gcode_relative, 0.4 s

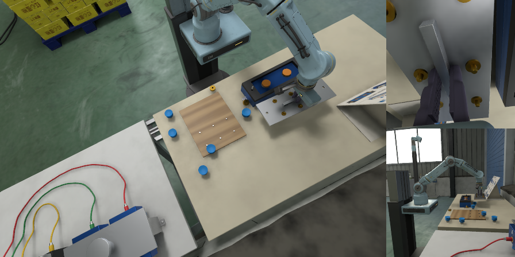R 659 111 106, 1 0 -100, -100 3 -1, 11. Base. Camera 899 -348 837, -40 3 -92, 42 90 -15

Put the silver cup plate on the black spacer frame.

G91 G1 X-84.9 Y12.7 Z16.5 A0.0 B-0.3 C2.0 S0.0
